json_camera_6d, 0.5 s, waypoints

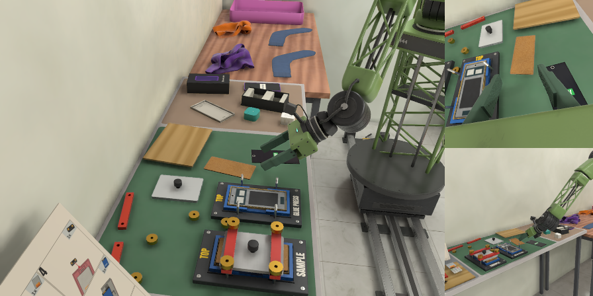R 111 24 1013, -80 46 38, 8 -56 83, 70. Base. Camera 1470, 0 -82 -57
{"arm": {"position": [0.111, 0.024, 1.013], "rotation": [-0.592, -0.691, -0.415, 0.076, -0.560, 0.825], "gripper": 0.070}, "base": [0.000, 0.000, 0.000]}

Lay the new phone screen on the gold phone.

{"arm": {"position": [0.137, -0.006, 1.084], "rotation": [-0.599, -0.676, -0.429, 0.049, -0.565, 0.824], "gripper": 0.070}, "base": [0.000, 0.000, 0.000]}
